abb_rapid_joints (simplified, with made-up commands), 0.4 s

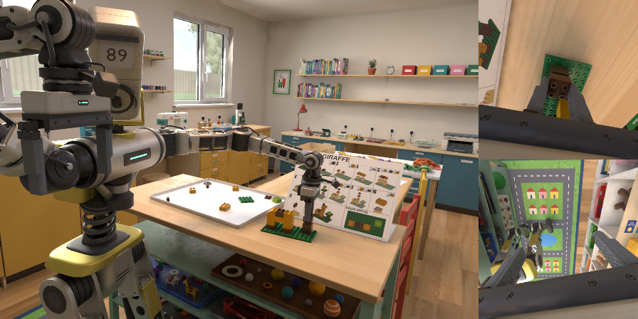R joints 18 134 4 107 139 -99 15, 279 -373 382, 0 0 -100, 0 -100 0, 110. L joints 92 49 -104 60 -82 80 4, 544 406 72, 1 0 -100, -10 -99 0, 31. Torso joints 452. Base. Camera 657 -727 514, -32 92 -21, 94 33 4
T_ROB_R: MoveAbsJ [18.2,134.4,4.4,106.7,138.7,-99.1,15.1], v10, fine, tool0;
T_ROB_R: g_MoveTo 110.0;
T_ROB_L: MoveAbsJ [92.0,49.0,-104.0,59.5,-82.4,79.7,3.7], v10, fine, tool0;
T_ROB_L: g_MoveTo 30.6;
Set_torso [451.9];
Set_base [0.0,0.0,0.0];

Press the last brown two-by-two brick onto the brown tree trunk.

T_ROB_R: MoveAbsJ [17.8,134.6,4.7,106.6,138.7,-98.9,15.2], v10, fine, tool0;
T_ROB_L: MoveAbsJ [90.5,48.5,-104.0,58.5,-82.4,78.3,3.2], v30, fine, tool0;
T_ROB_L: g_MoveTo 20.6;
